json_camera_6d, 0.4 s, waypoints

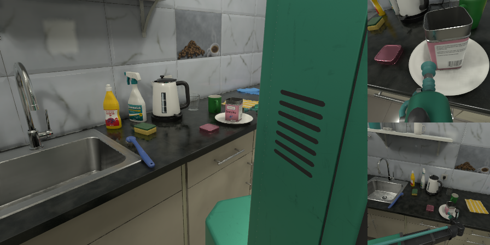R 305 -61 1137, -81 12 57, 50 -36 79, 40. Camera 405, -3 -94 -33
{"arm": {"position": [0.305, -0.061, 1.137], "rotation": [-0.295, -0.927, -0.230, 0.501, -0.356, 0.789], "gripper": 0.040}}

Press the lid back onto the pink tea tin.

{"arm": {"position": [0.241, -0.056, 1.111], "rotation": [-0.703, -0.708, -0.067, 0.340, -0.418, 0.843], "gripper": 0.040}}
